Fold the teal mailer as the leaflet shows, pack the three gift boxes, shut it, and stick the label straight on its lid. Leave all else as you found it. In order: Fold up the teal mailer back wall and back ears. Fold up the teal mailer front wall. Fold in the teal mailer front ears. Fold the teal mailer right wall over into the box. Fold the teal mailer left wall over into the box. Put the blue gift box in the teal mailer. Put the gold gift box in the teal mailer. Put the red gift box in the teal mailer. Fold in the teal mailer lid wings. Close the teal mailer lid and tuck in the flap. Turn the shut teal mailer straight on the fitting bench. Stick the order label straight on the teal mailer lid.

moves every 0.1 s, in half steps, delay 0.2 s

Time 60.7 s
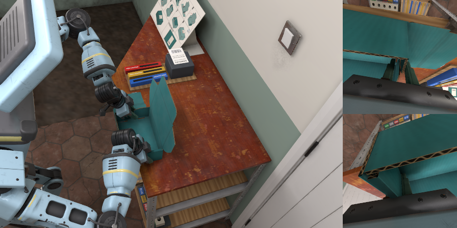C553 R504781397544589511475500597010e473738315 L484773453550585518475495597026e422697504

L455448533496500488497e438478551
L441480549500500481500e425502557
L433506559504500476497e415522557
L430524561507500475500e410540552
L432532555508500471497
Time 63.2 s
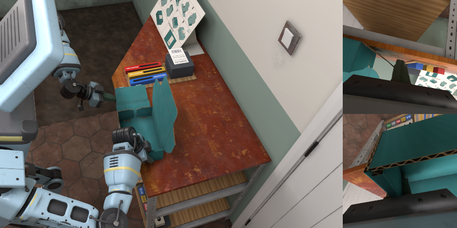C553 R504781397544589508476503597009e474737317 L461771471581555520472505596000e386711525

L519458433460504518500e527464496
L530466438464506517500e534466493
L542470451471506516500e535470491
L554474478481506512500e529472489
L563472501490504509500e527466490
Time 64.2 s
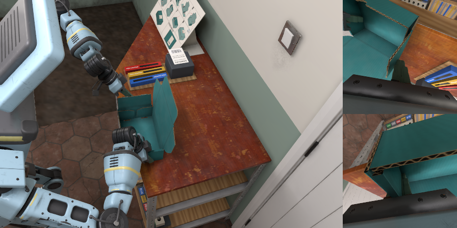C553 R504781397544589508476503597009e474737317 L484752457564577491474532591013e401693520

L522530484536502519538e582478441
L518544489531500519500
L514550496524500517500
L507558498514500513493
L506560500506498508477
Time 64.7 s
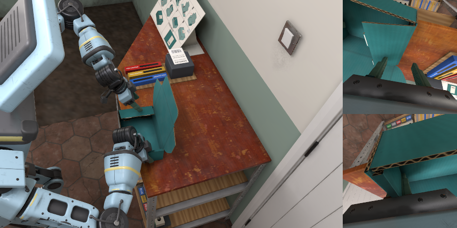C553 R504781397544590508476503597009e474736317 L488759453551585511473503596065e419690508

L506560500501498504500
L507562504501498504488e513528486
L505556504501500504500
L501546503499500504500
L501530504
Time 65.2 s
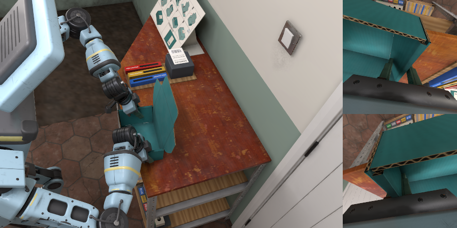C553 R504781397544589508476503597009e474736317 L490774452546588513472500596035e423697503

L501514509501500503487
L499508515
L499506521502498501490
L500508519504498501490
L501508515506498502490
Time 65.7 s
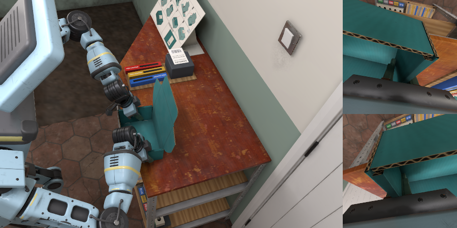C553 R504781398544590508476503597009e474737317 L490777453546588510473503596020e422699504

L502508513506498502491
L501510509506498502493
L502508505503496503495
L502508505501496503495
hold
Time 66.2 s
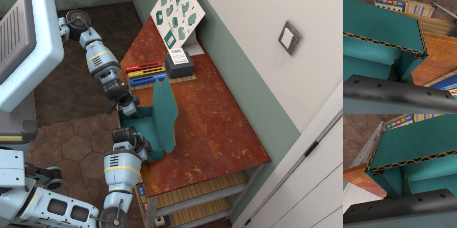C553 R504781398544590508476503597009e474737317 L490777454546588512474501597009e422699504

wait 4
R501516496494500492509 L504520506501494503509
L506530506
L506536506502496501509
L504534506
L504536506502498501500
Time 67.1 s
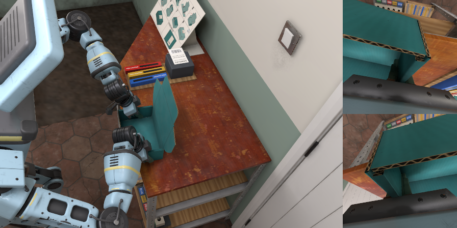C553 R504781398544589507475504597009e474736318 L490778454545588512473501596010e422700504

L506542506
hold
hold
hold
L507536509
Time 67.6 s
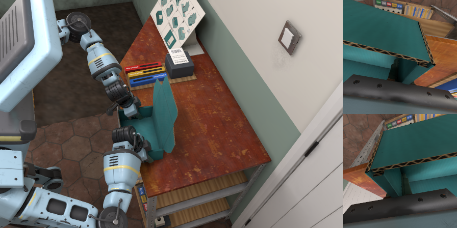C553 R504781398544589507475505597010e474736318 L490779454544589511474501596010e422701503

L506522508e504506495
L504508508
L504506506
L506506506
R503516497498500495500
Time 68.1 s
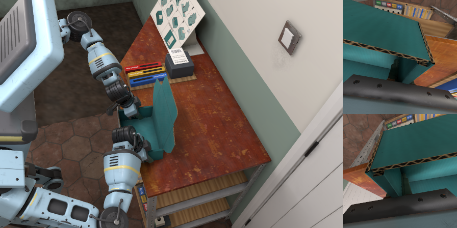C553 R504781398545589507475505597010e474737318 L490779454544589511473501596010e423700503

hold
hold
R503508499499500497490 L504504506501498498490
R504500501500500500500 L503500503500500500500
R508498503498498499500 L501500503501498498500
R509498503499496497500 L499500504501494498500
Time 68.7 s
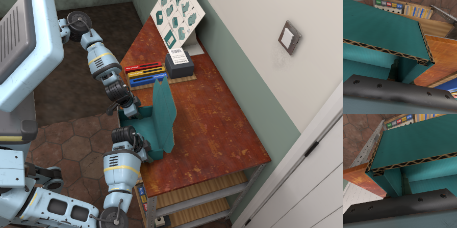C553 R504781398544589508476504597009e474737317 L490779454543589511474501596009e422700504

R509500503498494499500 L497500503500490500500
R511502504498492499500 L495500502502490501500
R511502504498492499500 L497500501502490501500
R508502503498494499500 L497502501500492500500
L497500501500494500500
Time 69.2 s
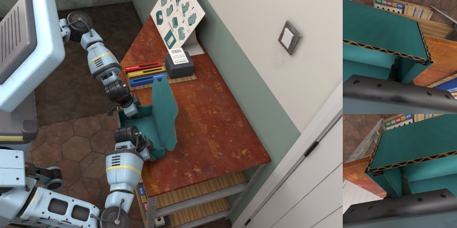C553 R507780399544589510471504596009e475736317 L490779454544589513470501595009e422700504

R500502500
hold
hold
B504500500
B516500500
B529500500
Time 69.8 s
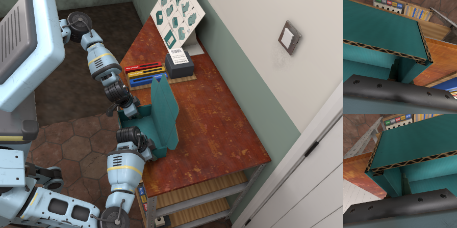C553 R508780400544589512468504595009e475735317 L489779454543589514467501594009e423701503

B534500500
B526500500
B511500500
hold
hold
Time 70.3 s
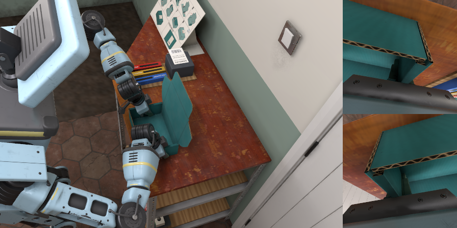C553 R522781404543589512468503595009e488735322 L503779459542589514467501594009e435700508

hold
hold
hold
hold
hold
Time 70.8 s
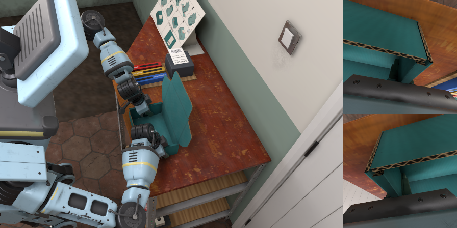C553 R520781404544589512468503595009e487735321 L501779458543589514467501594009e435701508

hold
R500500500500500500517 L500500500500500500517
hold
hold
hold
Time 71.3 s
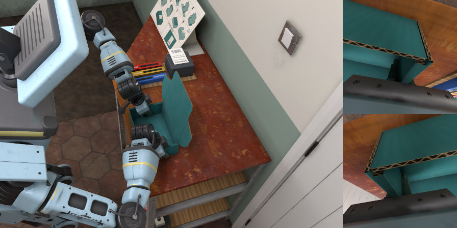C553 R520781404543589512468503595010e487735321 L501779458543589514467501594018e435701508

hold
hold
hold
R498482499503500499500 L498484499
R494456498504498499500 L496458499503500499500
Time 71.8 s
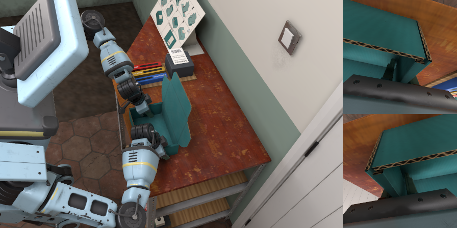C553 R520780404544589512468503595026e487735321 L501779458543589514467501594026e435701508

R487430494504492499500 L492430499503504499500
R481414489503484503504 L482416498502508501505e483446518
R481420489499474504500 L475416512500508506500e472442526
R484442492494464504500 L471424534499508510506e455450537
R489470496494458506500 L470446564496500511500e443466544
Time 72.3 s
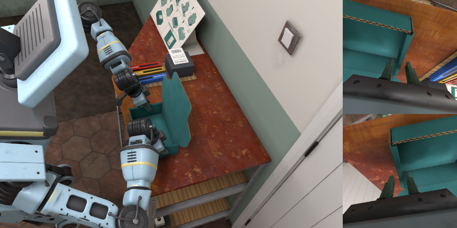C553 R517764402542589518460500592030e489731318 L498763458543589513471500596031e432693510

R494488500494454504504 L470466587495490513504e436476546
R496500499493452502500 L471490598495488515500
R498504499493452502500 L472506600495490513500
R497502501493452502500 L474520599498494512500
R496502501493450502504 L475534597499498510500
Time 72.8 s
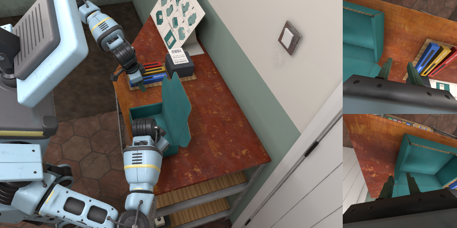C553 R514759401527592528423503564034e490723311 L489753481531594511466501594041e414685524

R496502499492452504500 L477536585497498508500e454516522
R497500497492452504500e506486496 L482530572497498508500e465508515
R497500497495452502500 L488520547e480506508
R496498499495452502504 L496508518
R495504496493450502500
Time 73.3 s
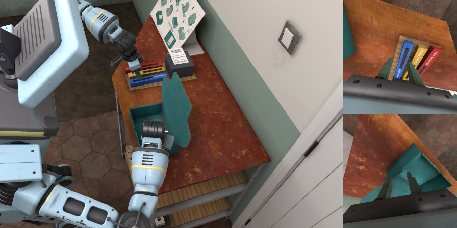C553 R513758401513594531404504528038e491721310 L484761502524597509465500594041e404689529

R495502496493452502500
R495502496493452502500
R497500497493452502500
R497510497495462502500
R498526499497476501503
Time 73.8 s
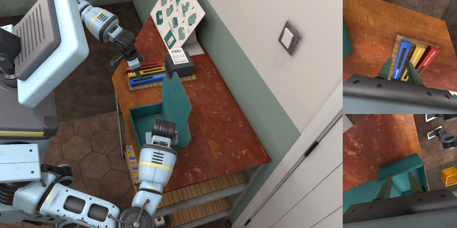C553 R512759400495596527402501478042e493718313 L484761502524597509465500594041e403689529

R499532497497488501500
R499528497
R500518500
R500510500500500500500
hold
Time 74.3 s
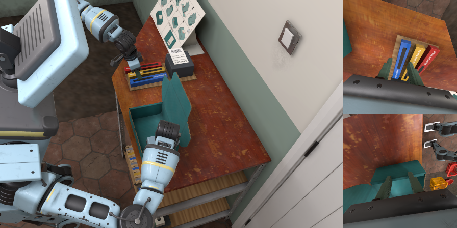C553 R512764400491597525406500467044e493720314 L484761502524597509465500594041e403689529

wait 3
L500500500
L498500499
hold
hold
L523512514
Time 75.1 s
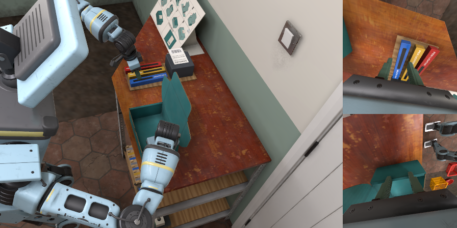C553 R512764400492596525406501466044e493720314 L483761502524597509465500594041e402689529

L544524526
L555536530
L557542530
L538544519
L514544507e520514490
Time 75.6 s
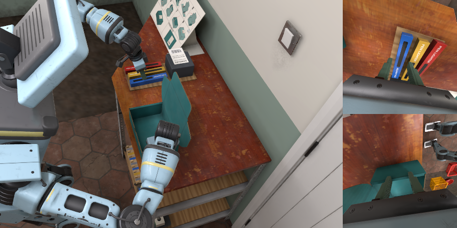C553 R512764400492596525406501466044e492720314 L492767507524597509465500594041e410693526

L501540503
L500532500
L500518500
L502506501
hold
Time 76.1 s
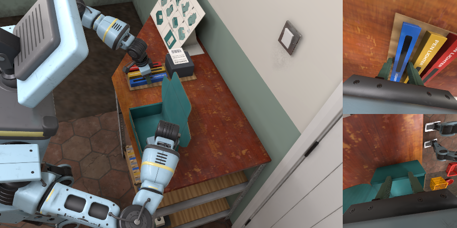C553 R512764400492596525406501466044e492720314 L496777509524597509465500594041e413697524

hold
L500500500500502500497
hold
L502500501500500500497
L502500501
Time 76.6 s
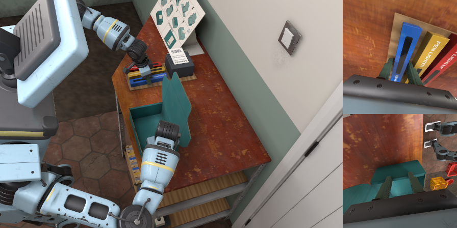C553 R512764400492596525406501466044e492720314 L496777509524597509466500594038e413697524

L500500500500500500497
hold
L502502501500500500497
L502502501
L502502501500500500497
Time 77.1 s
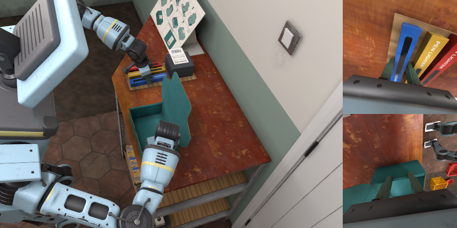C553 R512764400492596525406501466044e492720314 L496777509525596509465500594030e413697524

hold
hold
L500502500499500502497
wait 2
L502472501500500500500
L500442500
L498416495500504500500
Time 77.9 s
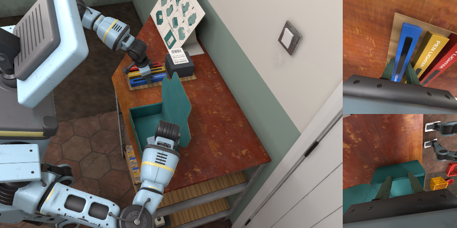C553 R512764400492596525406501466044e492720314 L495776509524597509465500594029e413696525

L489414483499510502500e480458508
L474432459500524500500
L456462436500540500500
L454480425499548502500
L463488422499550502500
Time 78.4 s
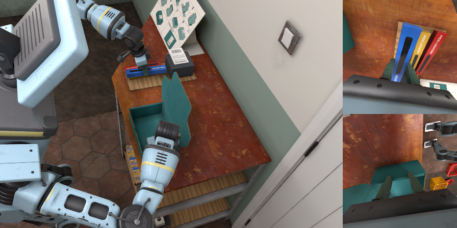C553 R512764400492596525406501466044e492720314 L489757501526596505483500598029e406688528

L477494420497550501500e503492499
L487494421498550499500
L500494422500548500500
L506496422499548502500
L510498421497548501500
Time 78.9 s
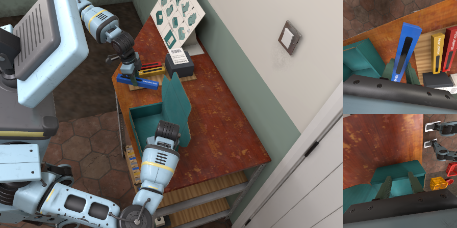C553 R512764400492596525406501466044e493720314 L483755479525597493529499596029e408687527

L512498422498550499500e547496474
L519498420500550500500e556496466
L528500419500548500500e560500461
L541504417498546499500e571506448
L555504413498546499500
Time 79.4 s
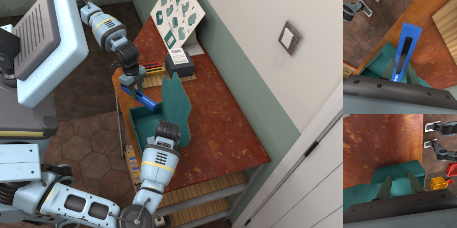C553 R512764400492596525406501466044e492720314 L488754457519597483569500572029e422686518

L564506414500544500500
L568506420500540500500
L562506430500534500500
L549506445500528500500e545510437
L530502468499516497500
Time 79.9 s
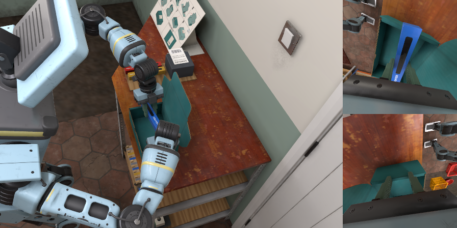C553 R512764400492596525406501466044e492720314 L503755437511597477590500543029e439690503

L511500491
hold
L499500502500500500500
hold
L502504501
